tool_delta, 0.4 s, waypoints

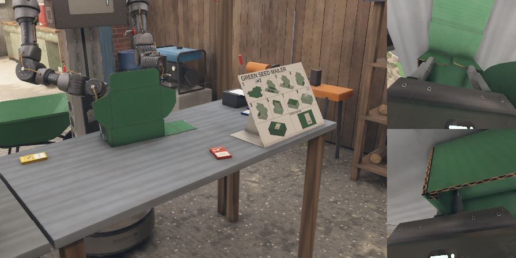R -368 550 1432, 21 90 -38, 88 0 48, 9. L -175 488 1556, 3 100 1, 48 0 -88, 81. Base. Camera 574, -1 34 94, 100 2 0

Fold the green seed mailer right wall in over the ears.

R501499506499500500500 L501500511500500500501 B500500501
